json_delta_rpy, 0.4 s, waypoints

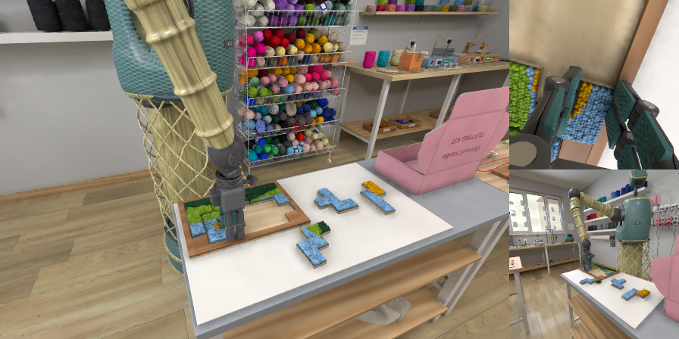R 486 -497 44, 0 0 -100, 74 -67 0, 38. Camera 774 -937 537, -38 77 -51, 90 44 -1

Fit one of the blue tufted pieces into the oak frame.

{"arm": {"position": {"x": 0.1, "y": -0.6, "z": -0.5}, "rotation": {"roll": -0.4, "pitch": -0.3, "yaw": 0.0}, "grip": 0.47}}
